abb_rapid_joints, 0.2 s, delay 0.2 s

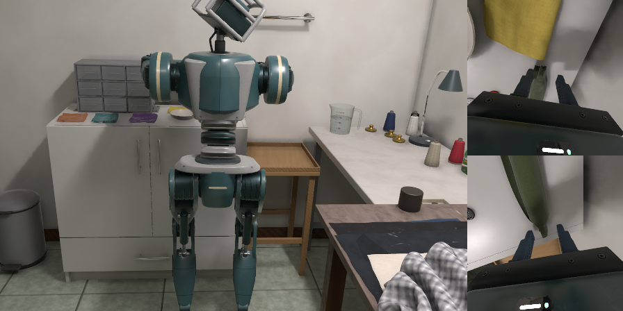R joints 85 13 -88 55 76 -77 -47, 644 -92 887, 26 0 -97, 97 1 26, 46. L joints 89 15 -96 58 -99 73 -43, 643 103 888, 27 1 -96, 96 2 27, 46. Torso joints 352. Base. Camera -1542 35 1416, 94 -6 -35, -5 -100 4
T_ROB_R: MoveAbsJ [85.2,13.1,-88.5,55.4,75.6,-76.6,-47.0], vmax, fine, tool0;
T_ROB_R: g_MoveTo 46.0;
T_ROB_L: MoveAbsJ [88.8,15.2,-95.8,58.4,-99.4,73.0,-43.5], vmax, fine, tool0;
T_ROB_L: g_MoveTo 45.6;
Set_torso [351.5];
Set_base [0.0,0.0,0.0];

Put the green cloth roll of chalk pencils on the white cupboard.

T_ROB_R: MoveAbsJ [87.2,14.7,-87.3,58.5,76.2,-79.4,-46.1], vmax, fine, tool0;
T_ROB_R: g_MoveTo 55.0;
T_ROB_L: MoveAbsJ [91.1,16.7,-95.1,61.2,-98.5,75.3,-42.7], vmax, fine, tool0;
T_ROB_L: g_MoveTo 55.6;
Set_base [-0.1,0.1,0.0];
